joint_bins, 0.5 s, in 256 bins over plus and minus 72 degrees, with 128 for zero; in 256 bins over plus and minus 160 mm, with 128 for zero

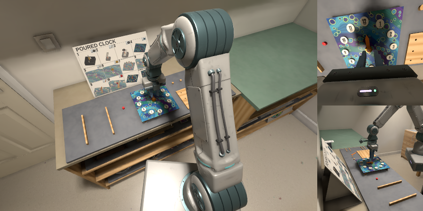R joints -23 33 4 103 -3 44 3, 517 217 95, 0 0 -100, 43 -90 0, 23. Torso joints 544. Base. Camera -4 156 696, 59 4 -80, 7 -100 0

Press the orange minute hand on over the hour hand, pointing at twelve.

131 136 111 111 142 137 171 59 128 128 128 128
